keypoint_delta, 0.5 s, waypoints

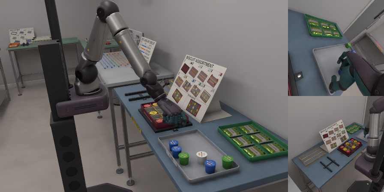R 95 537 1072, 1 100 1, 79 0 -61, 27, tips 16 18 107, 16 76 108, 6 44 74, -10 40 66, -21 39 59. Base. Camera 1460, -3 34 94, 100 7 0

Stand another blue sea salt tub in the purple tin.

R487512419498499496500499498t500500500i500499500m500500500r500500500l500500499 B500500500
